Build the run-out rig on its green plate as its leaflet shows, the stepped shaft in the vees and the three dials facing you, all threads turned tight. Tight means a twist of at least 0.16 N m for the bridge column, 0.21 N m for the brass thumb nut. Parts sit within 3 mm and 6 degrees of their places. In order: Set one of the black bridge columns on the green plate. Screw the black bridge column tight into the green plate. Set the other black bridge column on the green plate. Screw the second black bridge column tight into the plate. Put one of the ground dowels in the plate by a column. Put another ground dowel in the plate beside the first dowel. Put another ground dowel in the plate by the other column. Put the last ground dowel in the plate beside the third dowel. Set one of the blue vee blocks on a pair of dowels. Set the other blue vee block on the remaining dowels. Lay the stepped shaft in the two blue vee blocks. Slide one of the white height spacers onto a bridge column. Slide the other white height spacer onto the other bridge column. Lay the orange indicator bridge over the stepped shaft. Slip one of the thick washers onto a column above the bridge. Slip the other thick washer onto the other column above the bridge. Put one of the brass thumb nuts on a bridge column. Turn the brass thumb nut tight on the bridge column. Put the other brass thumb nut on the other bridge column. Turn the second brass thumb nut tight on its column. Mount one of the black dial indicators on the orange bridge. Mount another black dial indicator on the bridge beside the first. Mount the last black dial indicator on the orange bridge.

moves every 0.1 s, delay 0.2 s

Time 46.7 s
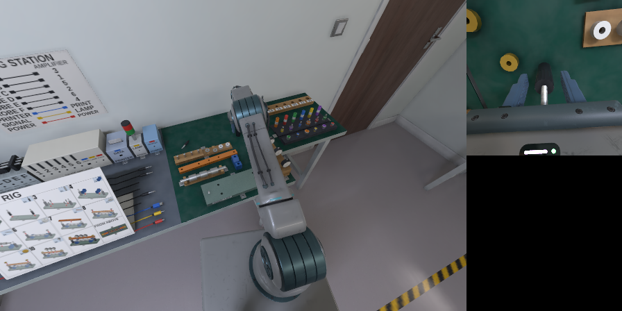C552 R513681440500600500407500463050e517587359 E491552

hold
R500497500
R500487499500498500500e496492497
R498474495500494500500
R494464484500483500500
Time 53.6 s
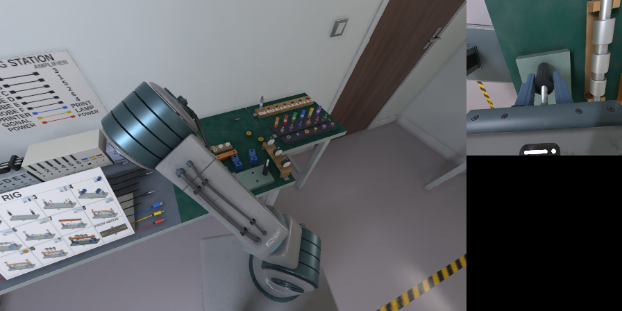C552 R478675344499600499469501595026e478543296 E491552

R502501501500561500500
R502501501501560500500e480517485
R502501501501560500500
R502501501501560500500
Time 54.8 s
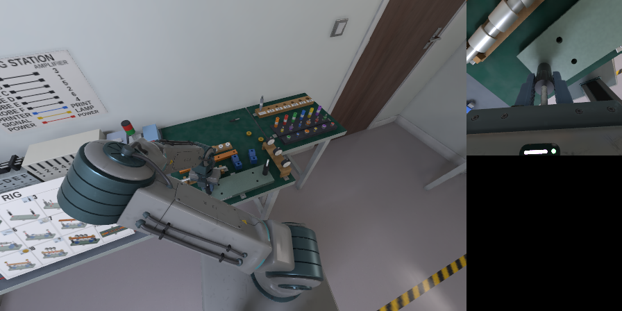C552 R478675344499600499598501480026e462556283 E491552

hold
hold
hold
R501500501500500500510
R501500501500500500508
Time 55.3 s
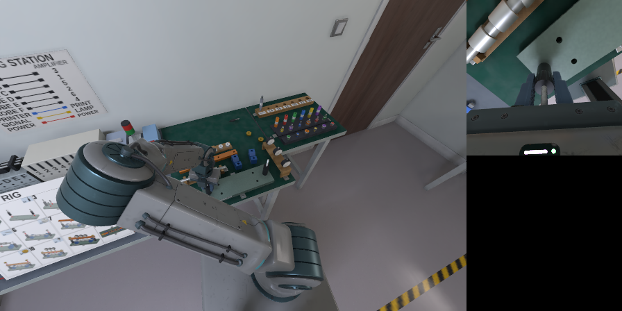C552 R477675344499600499598501480026e462556282 E491552

hold
hold
R500500499500498500500
R501501500500480500500
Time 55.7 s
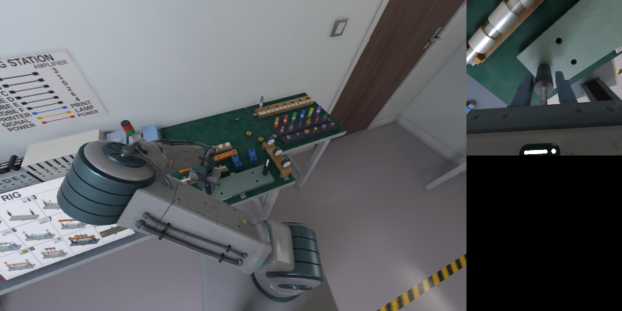C552 R478676344499600499598501480034e462556283 E491552

R501502500500456499500
R501501500500443500500e512488511
R501500500500440500500
R500500500500440500500
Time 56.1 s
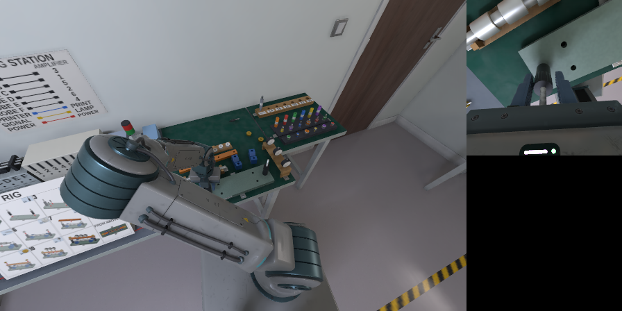C552 R478676344499600499599501511034e464554285 E491552

R500500500500439500500
R500500500500439500500
R500499500500440500500e516488514
R500499500499440500500
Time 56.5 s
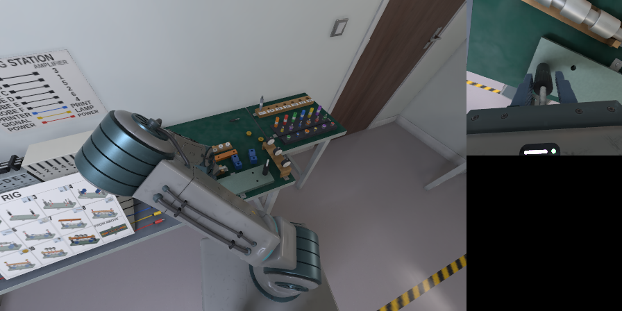C552 R478676344499600500554501584034e470548290 E491552

R500500500499440500500
R500500500500440500500
R500500500500439500500
R500500499500439500500
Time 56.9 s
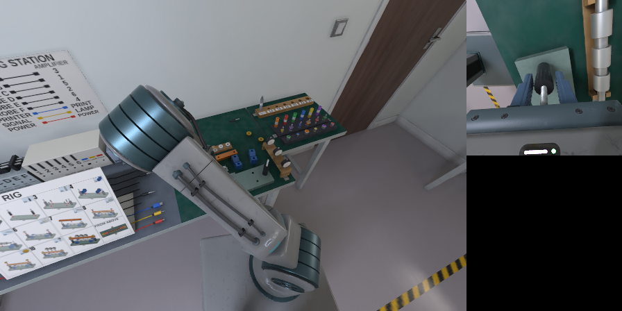C552 R478676344499600499468501595034e478543297 E491552

R500500500500440500500e517494512
R501500500500440500500
R500499500500440500500
R500499500500440500500
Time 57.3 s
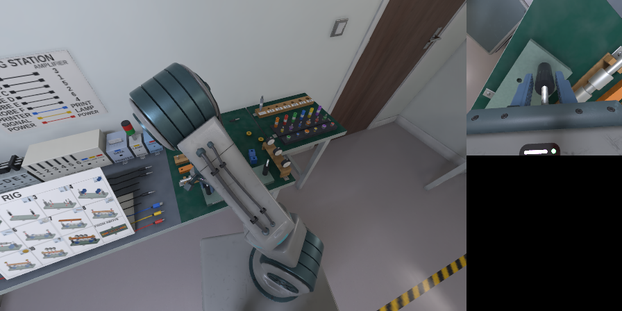C552 R478676344499600500406499533034e486540303 E491552

R500500500500440499500
R500500500500440499500
R500500500499440500500
R500500500499440500500
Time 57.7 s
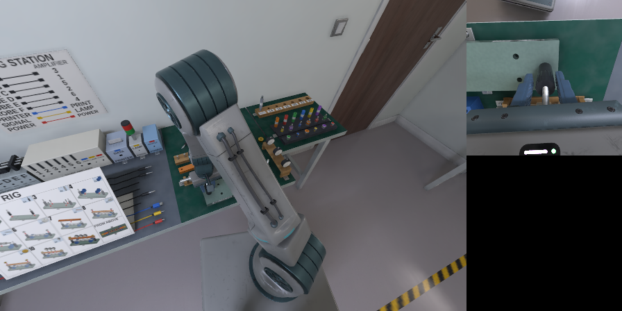C552 R478676345499600500410499457034e493538309 E491552

R500500500500440500500e512499510
R500500500500440500500
R500500499500440500500
R500500500500440500500
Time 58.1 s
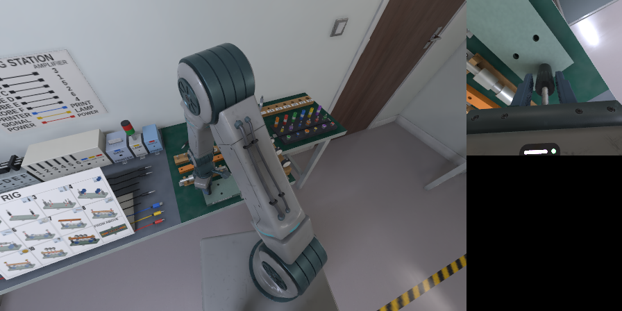C552 R479676345500600500489500401034e499537314 E491552

R500500500500440500500
R500500500500441500500
R500500500500442500466
R500500500500460500500e509501507
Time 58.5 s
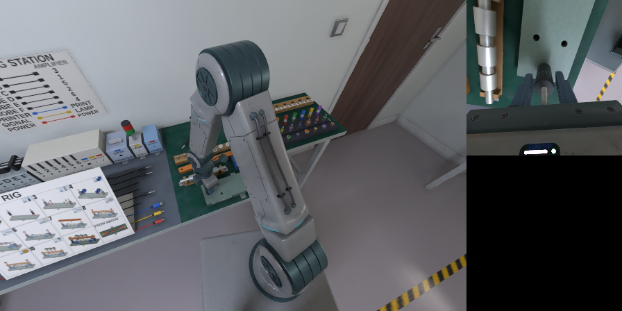C552 R479676345501600500562499422034e506537320 E491552

R500500500500484500500
hold
R501500500500502500500
R501500500500521500500
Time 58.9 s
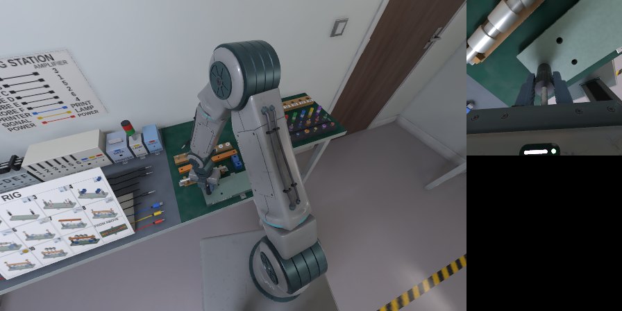C552 R479676345501600500598499480026e510538323 E491552

R501500500500544500500
R501500500500557500500
R501500500500561500500
R501500500500561500500
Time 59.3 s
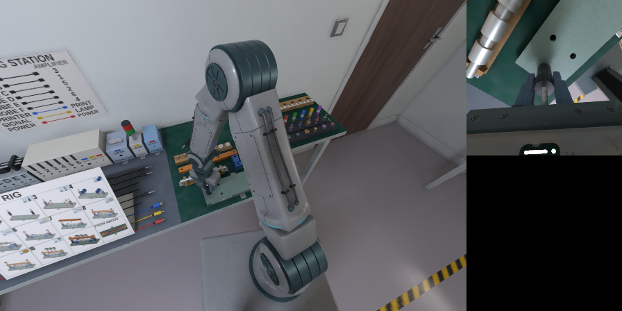C552 R479676345501600500592499460026e508538321 E491552

R501500500500561500500
R501500500500560500500
R501500500500560500500e483501486
R501500500500560500500
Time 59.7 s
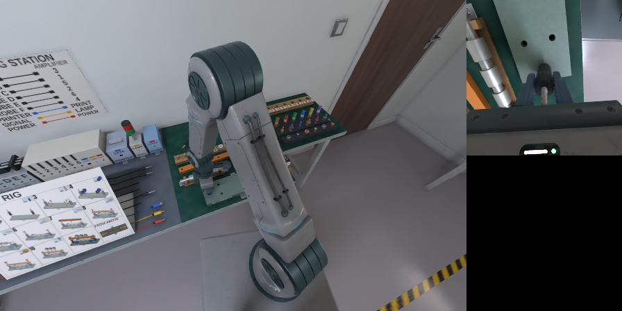C552 R479676345501600499515499401026e502537316 E491552

R501500501501560500500
R501500501501560500500
R501500501501560500500
R501500501501560500500
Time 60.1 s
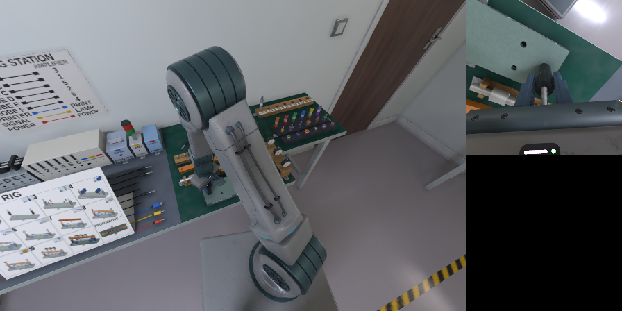C552 R479676344500600499441499419026e495537311 E491552

R502500501501560500500
R502500501500561500500
R502500501500561500500
R502500501500560500500
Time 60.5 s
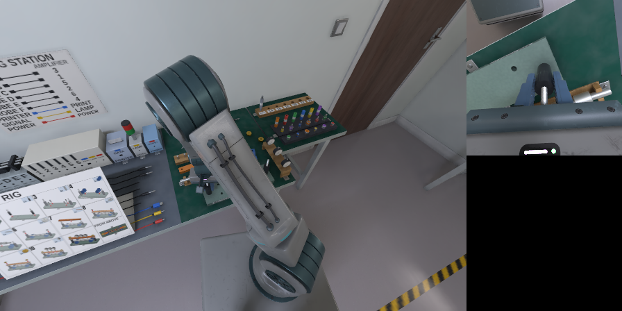C552 R478676344499600499400499506026e488539305 E491552

R502500501500560500500
R502500501500560499500e478510482
R502500501500560499500
R502500501500560499500
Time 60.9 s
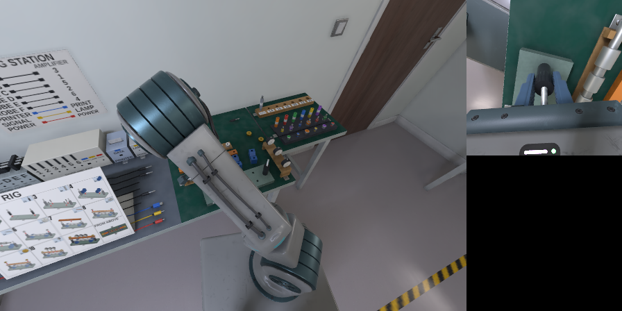C552 R478676344499600499443500582026e481542299 E491552

R502500501500560499500
R502500501501560499500
R503500501501561500500
R503500501500561500500e481516485
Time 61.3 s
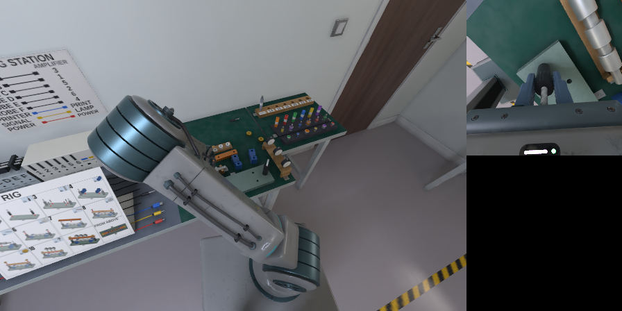C552 R478676344499600499528501596026e473546292 E491552

R502500501500560499500
R502500501500560499500
R502500501500559499500
R502500501500540499500
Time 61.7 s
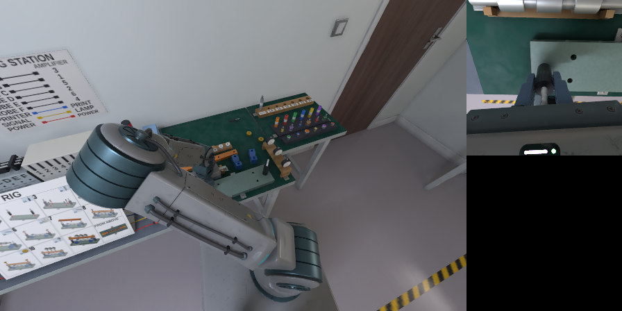C552 R478676344498600499593502538026e465553286 E491552

R502500501500516499500
hold
R502500501500500499500
hold
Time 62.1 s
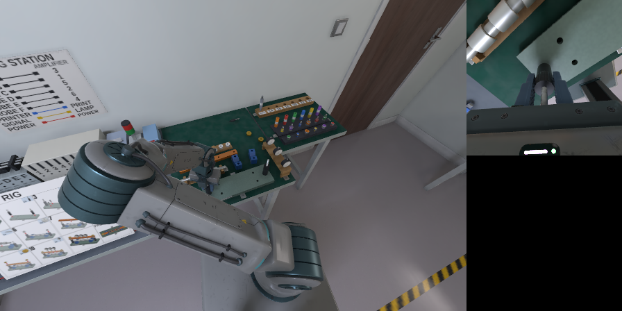C552 R478676344499600499598501481026e462556283 E491552

R500500500500500500500
hold
hold
hold
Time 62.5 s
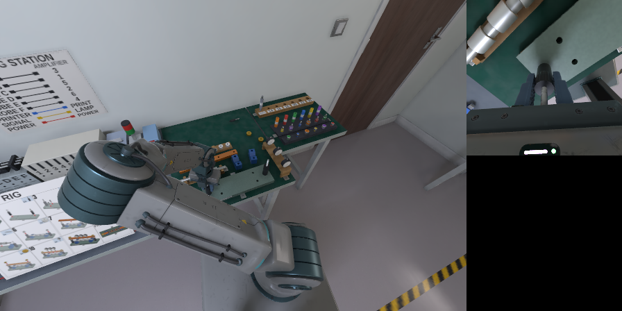C552 R477676344499600499598501479026e461557283 E491552

R500500500500499500510
R501500500500499500508
hold
R501500500500484500500
R501500500500460499500
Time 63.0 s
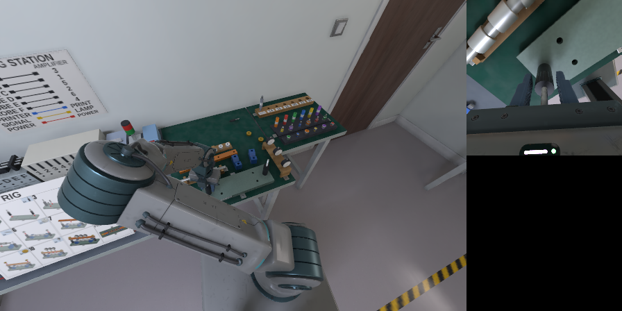C552 R478676344499600499598501480035e462556283 E491552

R501500500500445499500e512488510
R501500500500440500500
R501500500500439500500e515486513
R500499500500439500500
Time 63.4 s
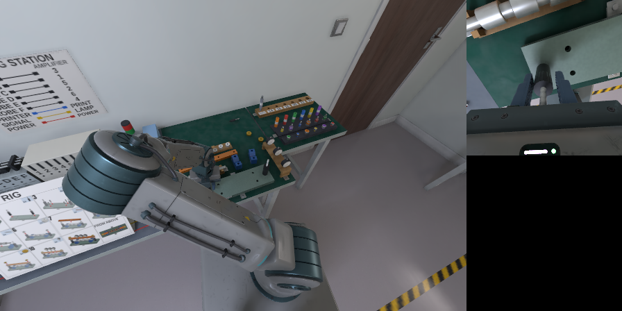C552 R478676344499600500596501528034e465553286 E491552

R500500500499440500500
R500500500499440500500
R500500501500440500500e517489514
R500499500500440500500
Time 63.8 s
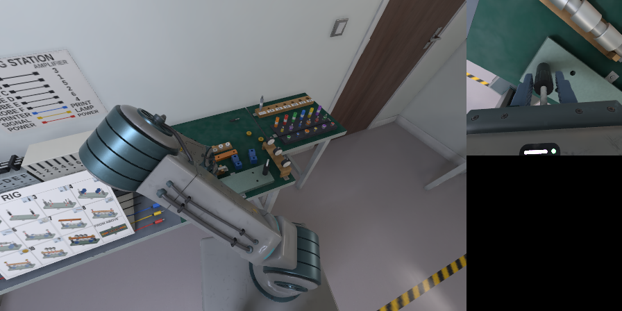C552 R478676344499600499537501593034e472547292 E491552

R500499499500439500500
R500500500500439500500
R500500500500440500500
R500500500499440500500
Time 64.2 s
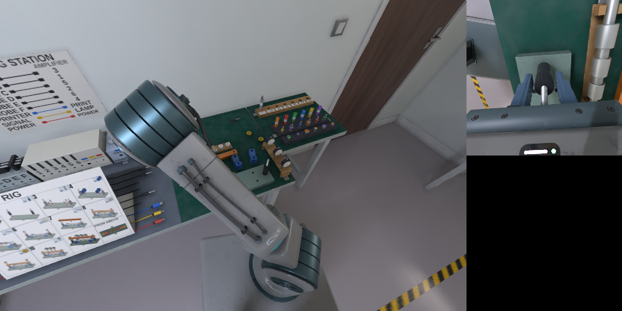C552 R478676344499600500451500587034e480542298 E491552

R501500500499440499500e514495513
R500499500500440500500
R499500500500440500500
R500500500500440500500
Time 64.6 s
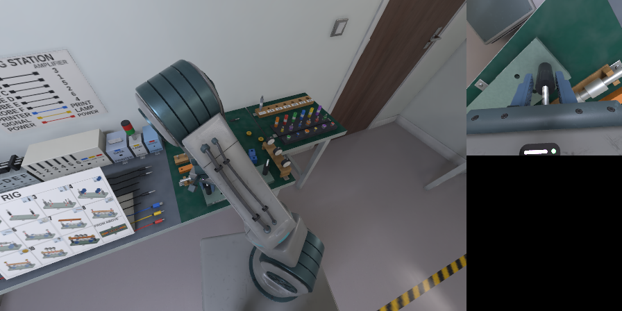C552 R478676345499600499404500527034e487539305 E491552

R500500500500440500500
R500500499500440500500
R500500500500440500500e513499510
R500500500500440500500
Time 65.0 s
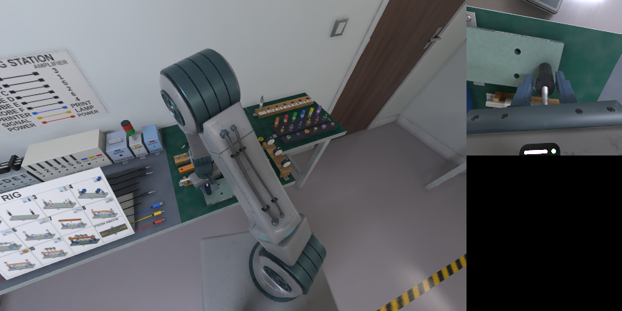C552 R478676345500600500426500433034e495538311 E491552

R500500500500440500500
R501500500500440500500
R500500500500440500500
R500500499500440499500
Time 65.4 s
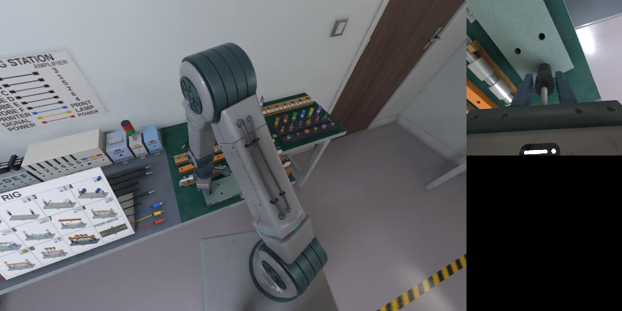C552 R479676345500600500507500400034e501537316 E491552

R500500500500441500500
R500500500500441500466e514502511
R500500500500456500500
R500500499500479500500
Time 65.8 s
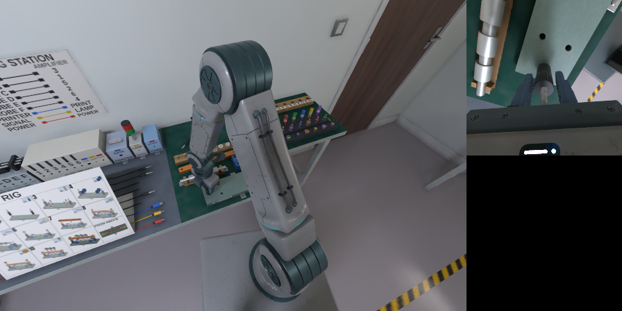C552 R479676345501600500582500443034e508538321 E491552

hold
hold
R501500499500517500500
R501500499500541500500
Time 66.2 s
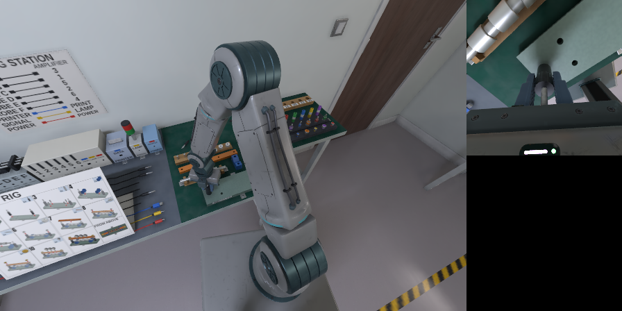C552 R479676345501600500598500481026e510538323 E491552

R501500499500556500500
R501500499500561500500
R500500500500562500500
R500500500500562500500
